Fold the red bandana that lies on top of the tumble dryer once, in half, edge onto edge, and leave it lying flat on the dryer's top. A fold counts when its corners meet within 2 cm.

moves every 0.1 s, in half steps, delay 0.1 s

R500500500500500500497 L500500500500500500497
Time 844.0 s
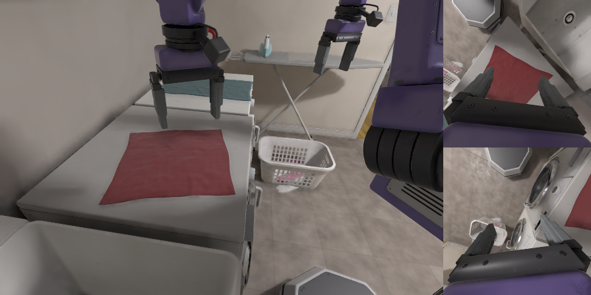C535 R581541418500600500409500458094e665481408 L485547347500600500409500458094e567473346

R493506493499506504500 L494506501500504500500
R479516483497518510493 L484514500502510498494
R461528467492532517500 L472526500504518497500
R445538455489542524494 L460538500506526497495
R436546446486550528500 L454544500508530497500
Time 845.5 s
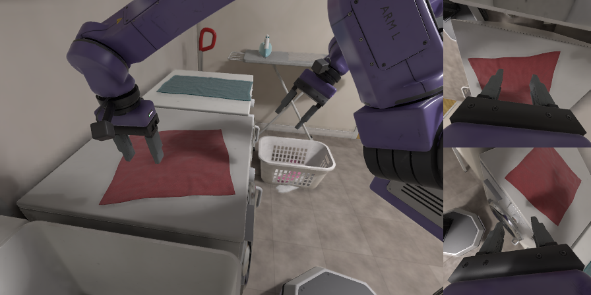C535 R546567388445582485427461556058e652488411 L459572347509599512402507517057e529480336

R470522474482518513500e472508490 L476520499504512501500
Re497518519 L494504501
R504500501e507532539
Re508538543
Re508546545 L500500500500500500500
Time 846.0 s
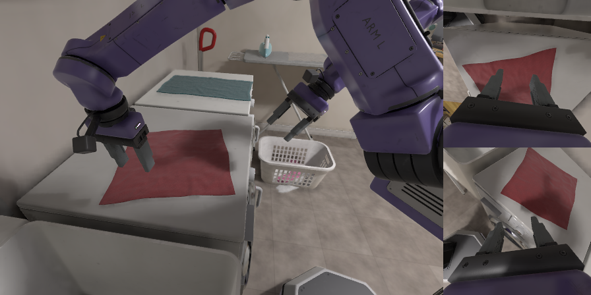C535 R539573381435574482440464571058e646491410 L454577347510598514404506527057e522484335

Re509552547 L498502498
R489506491494506503494e497552537 L492508499502504500495
R466524474481518511500e469540510 L476520501504514499500
R445542455468528517494e445550497 L460538501506524501494
R429556437460528518500e436588505 L445550497508528501500
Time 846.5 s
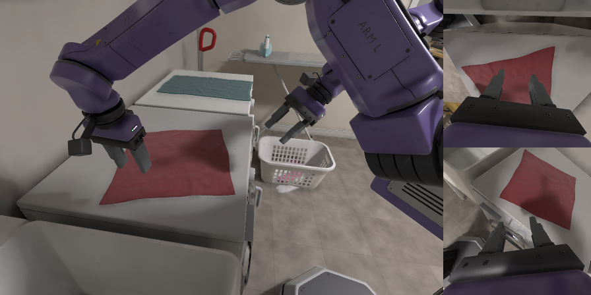C535 R536575379431570482447467578047e645502419 L451579348511598515406505533047e520486334

R422558430458528518497 L441556498510526501497
R422556432460526518500 L441554500510524501500
R426552435464522517500 L446550503508520501500
R429552437470518514500 L448548503506518503500
R431552439475514511496 L448548501505514503496
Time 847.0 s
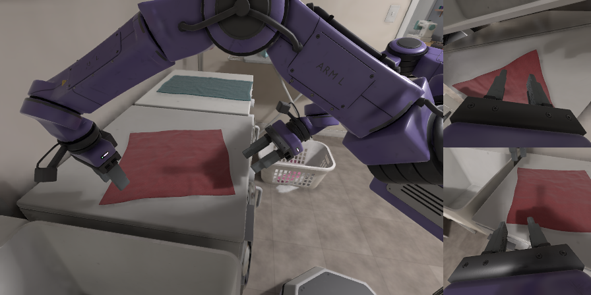C535 R518588364418554478468489594044e631530420 L437591348515597520414503551044e506501329

R440546448481510509500 L455540498504512501500
R456534462485506506500 L467530498504508501500
R479516479 L484514500
R495504491496502503500
hold
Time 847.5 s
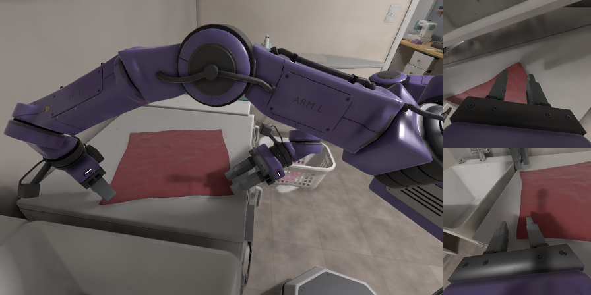C535 R507597354415547477474500597040e623551410 L429599347515597521418500558040e499515326

hold
R500504500 L500502500
R503516504 L500516498
R505528505 L499528496
R505528505 L501528496
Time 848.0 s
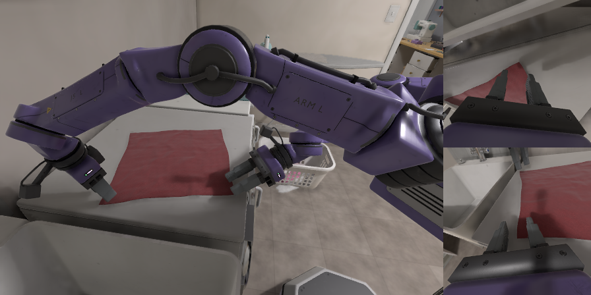C535 R507598354414546477475500597040e623552410 L429601347515597521418500558040e499515326

R502520502 L500518498
R500514500 L500512500
R502510500 L500508500
R502506500 L502506500
hold
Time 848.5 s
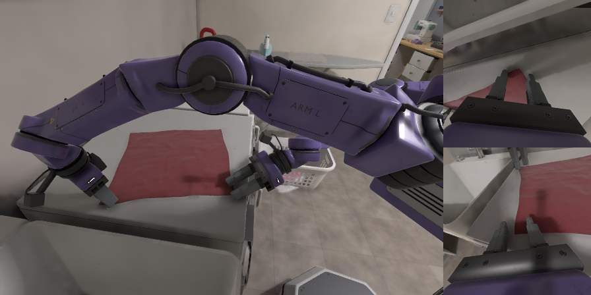C535 R507603355414546477474500597040e624556410 L429605347515597521418500558040e498518326

L500500500
R500502500
hold
hold
R500504500 L500504500
R500504502500500500490 L500504500500500500490
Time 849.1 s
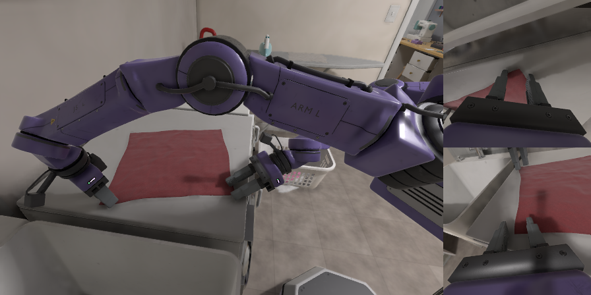C535 R507603355414546477474500597040e624556410 L429605347515597521418500558040e498519326

L502504502
R497504505500500498483 L502502502500500500490
R493504507500500498500 L505502503
R489504512500500498490 L505502505500500500490
R490504514 L507502507
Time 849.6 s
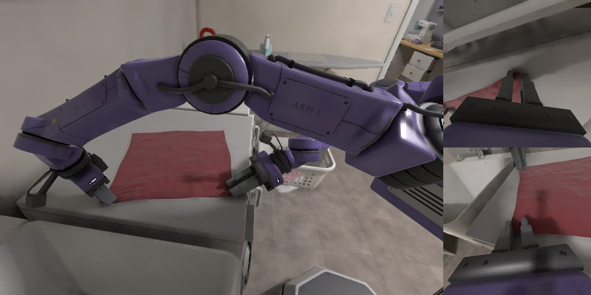C535 R507603355414546477474500597020e624556409 L430605347515597521418500558020e498518327

R490504514500500498495 L505502507500500498495
R490504514500500500495 L505502507500500498495
R491504511 L503504506500500500500
hold
R499504504502500498500 L503502504502500500500
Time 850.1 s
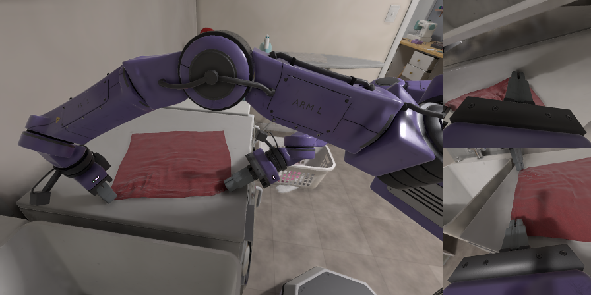C535 R505603358414546477474500597002e623555409 L431605348515597521418500558003e498517327

hold
hold
hold
R498482502493498505500 L500478502503498506500
R498458500487496510500 L502452502506498511500e522442501
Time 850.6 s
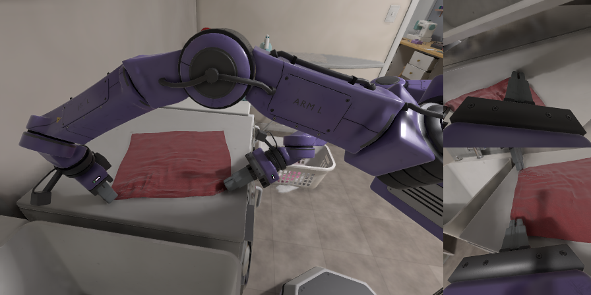C535 R505603358414546477474499597002e623554409 L431605348515597521418500558003e499517327

R499424496484494514500 L502416500507498521500
R503402494486494514500 L505394495510496527500
R505388493491494509500 L507380489510496529500
R505386491 L506380487510494529500
R505386489 L506380485510494529500e574410480
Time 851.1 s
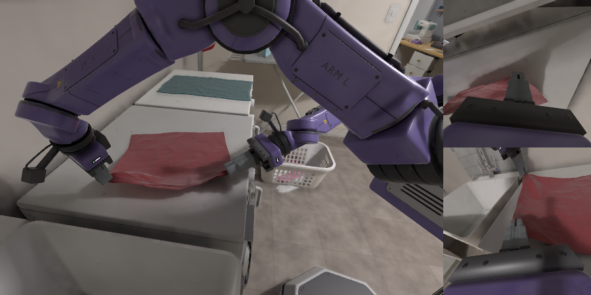C535 R505586357412536469470507595002e626550414 L432586348498596528418482555003e508497325

R506388485500500502500 L508382483510496531500e578418481
R509388481 L509382481513496533500e582428493
R511390478 L513382476513494533500e586438506
R509390477502500498500 L513380474513494535500e589446516
R507390479501500496500 L509380477513494537500e586456522
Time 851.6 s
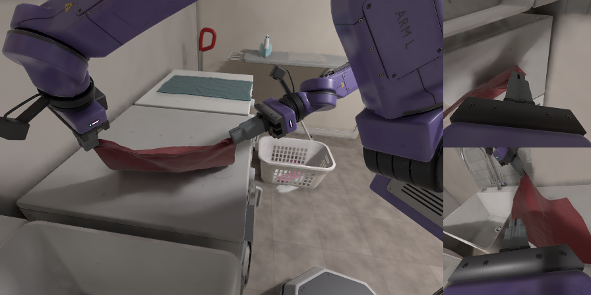C535 R506559354412535469469507595002e626530415 L434558343472589536424457548003e527478322

R504386487503500495500 L506380485513496533500e575470534
R504386501503500495500 L504380497509496523500e557486549
R500388518509502495500 L500386516504498512500e536500556
R498398533514506496500 L497398535e520506546
R496424543514508496500 L494428547e508506529
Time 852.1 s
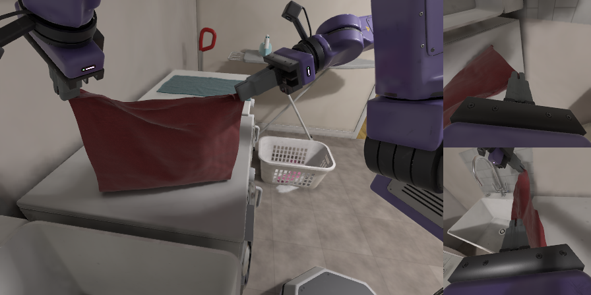C535 R508532352413539471470504595002e629508409 L435529341452577541434437541003e543471331

R495456551509506495500 L493458551e501506522
R492494562505502493500 L492496562e498510527
R490526576501500492500 L490526574e495514535
R490554586 L490554586e492520542
R490572590497500496500 L490570588e488524544
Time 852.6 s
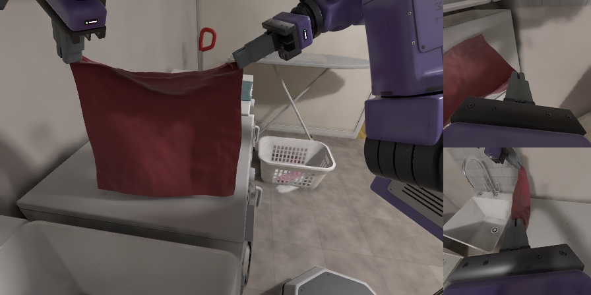C535 R506524365414545477473499596002e631506410 L434521354452577541434437541003e544473338

R492584586 L491582584e486528544
R493590578 L493586580
R494588574 L492588574499502496500
R495586567 L493586570497502490500
R494576561 L494576561492504473500
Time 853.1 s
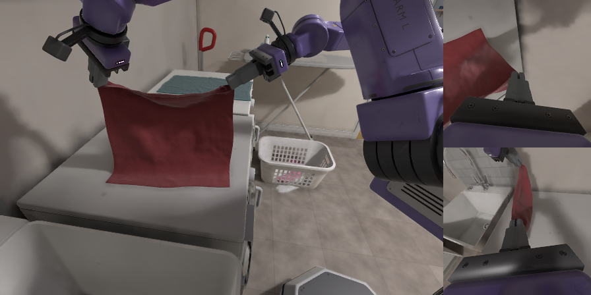C535 R504543384415546476473500596002e632520418 L431540374453578541434438542003e540480349

R495566551 L495566553486506458500
R496554543502500500500 L496556543481508448500
R495546537 L495548535478508446500
R496536531 L496538527481506452500
R499528522 L497526519487504461500
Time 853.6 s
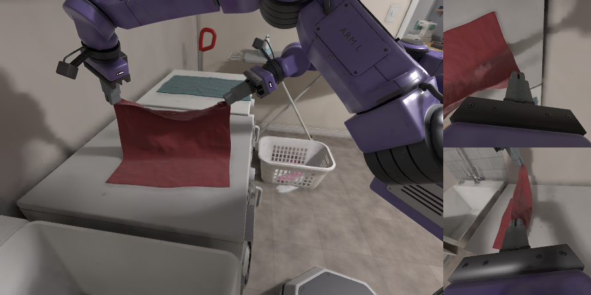C535 R503558397415547476473499596002e633532421 L430556387483593532421468551003e521495351

R500516514 L499512510493502477500
L500502502
hold
hold
hold
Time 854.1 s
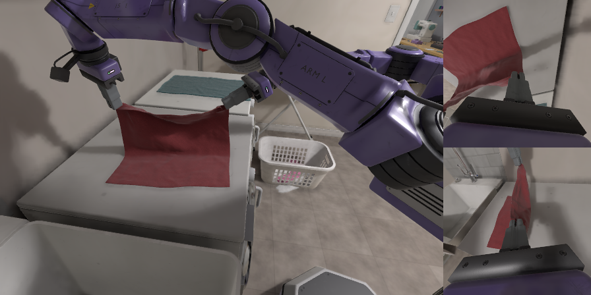C535 R502562400415547476473499596002e633535422 L429560389501597526417486554003e508510347

hold
hold
L500498502
hold
hold
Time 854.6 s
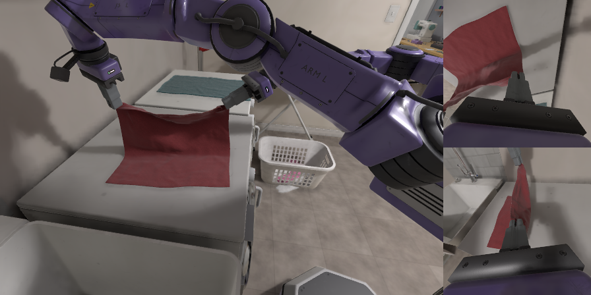C535 R502562400415547477473499596002e633535422 L429560389501596526417486554003e508510347

hold
hold
R500508482498500500500 L499508496500504500500
R497516464496502501500 L497518492500510502500
R494528444 L494530487500514502500
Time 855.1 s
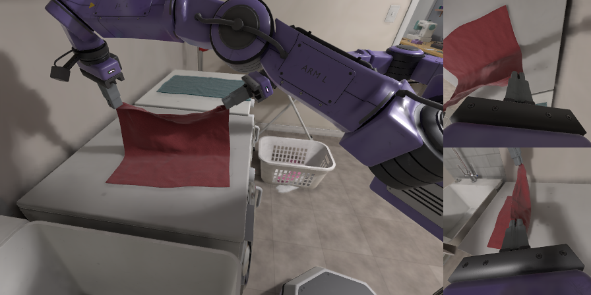C535 R503562399415547476473500596002e633535422 L429560389501596526418486555003e508510347

R493536432496504501500 L493540481498516500500
R494548424496504501500 L492550475498516500500
R496554424496504501500 L492556469500512498500
R498562428 L493562463499508496500
R501568433 L494566456497504494500
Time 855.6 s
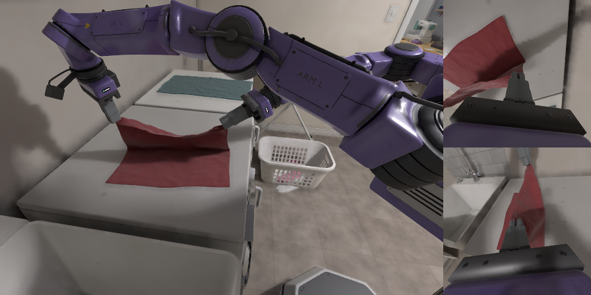C535 R501572384414545477476503597002e629533418 L428570384504597526425486564003e506514345

R502576441 L495572450497502492500
R505578447 L497576448497502492500e482534488
R504576453 L499580446497502490500e484542486
R504570453 L499580448497500492500e480544487
R502560457 L500576454497500492500e484546484
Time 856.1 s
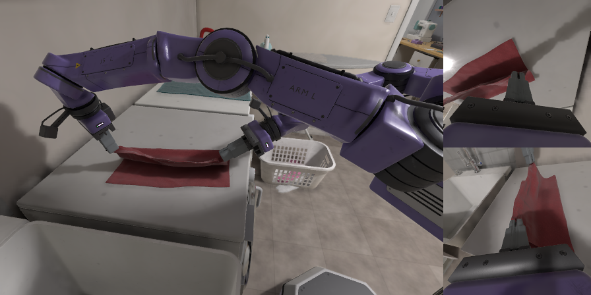C535 R501587371414545477476503597002e625546413 L427586374509597524426491566003e502521342

R500550460 L499568462497500494500
R500538472 L500552472
R501526480 L501536480498500498500
R502512488 L501518490
R501504496
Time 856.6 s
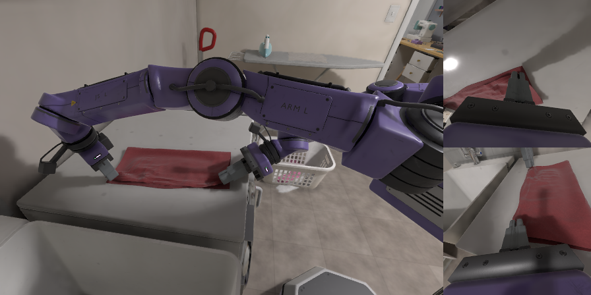C535 R501601361414545477476503597002e623557408 L426602364515597521426496567003e499530339

L500502498
hold
hold
hold
L502498500
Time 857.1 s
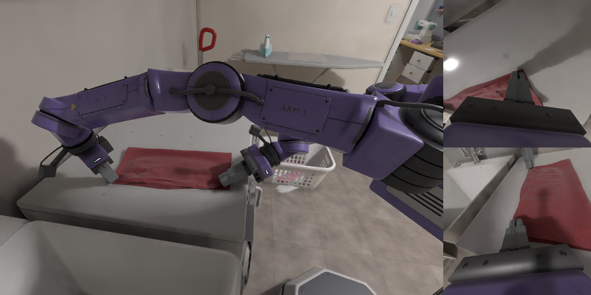C535 R501601361414545477476503597002e623558408 L426604364515597521426497567003e499531339

hold
L502498500
hold
hold
R500498500500500500524 L502498500500502500523
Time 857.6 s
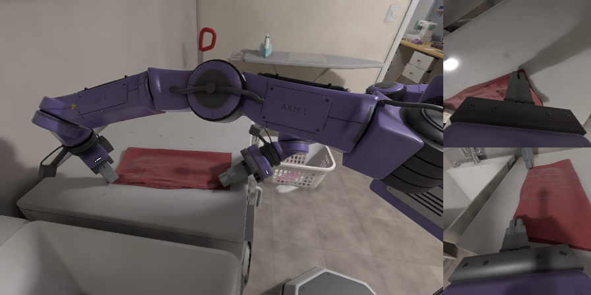C535 R501601361414545477476503597002e623558408 L426603364515597521426497567003e499530339

L502496500
R500496500
R502494500 L500492498
R508484501 L498478498
R517470504500500500503 L497460496500498500504
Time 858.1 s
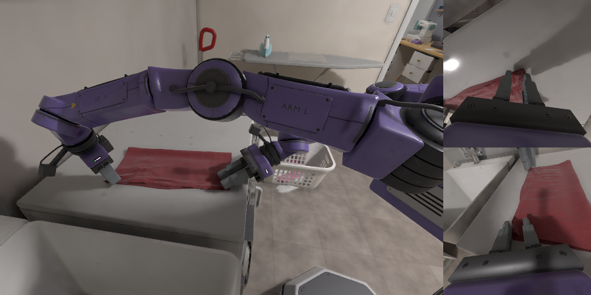C535 R501600361414545477476503597026e623557408 L427603363515597521426497567026e499530339

R527454506500500498500 L503440492
R535440507501500496511 L511430488498500500511
R539432507503500492500 L524426483
R541428504504500487513 L535430479498500500513e537414521
R539428503504500483500 L545436474496500503500e546408524
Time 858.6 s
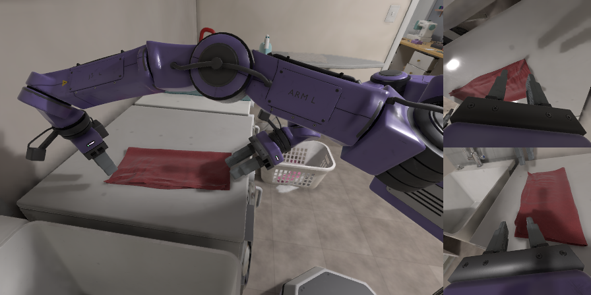C535 R508590362415548478477503597040e627549415 L428590361514597521426497567041e501519339

R536432501504498483507 L549440471496500503506e549416521
R531442502504498485500 L545450476496500503500
R524454501502500488500 L535462479
R514474500501500492500 L519480489
L507494495
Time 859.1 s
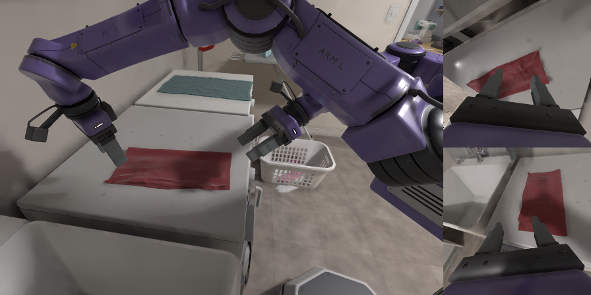C535 R516575363421558479477503597060e629531418 L438576356512597519426496567060e512500343

hold
hold
hold
hold
hold
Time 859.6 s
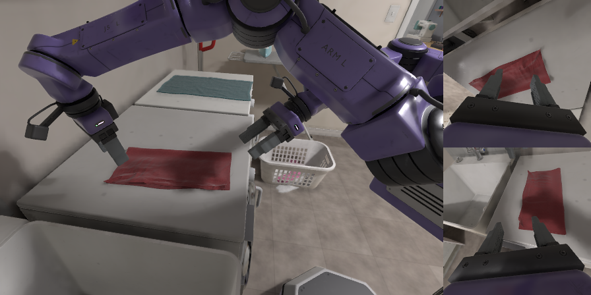C535 R516574363422560479476503597060e630530418 L439576355513597518426497567060e513499343

hold
hold
hold
hold
hold
hold
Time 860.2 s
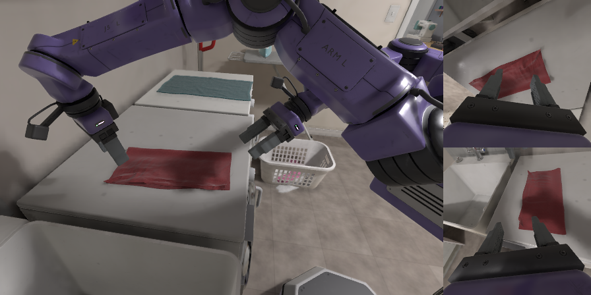C535 R516574363422559479476503597060e630530418 L439576355513597518426497567060e513499343

hold
hold
hold
hold
hold
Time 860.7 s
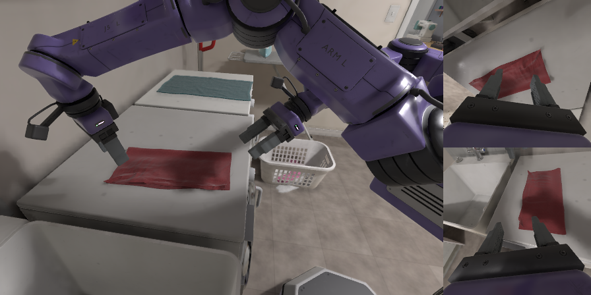C535 R516574363422559479476503597060e630530418 L439576355513597518426497567060e513499343

done
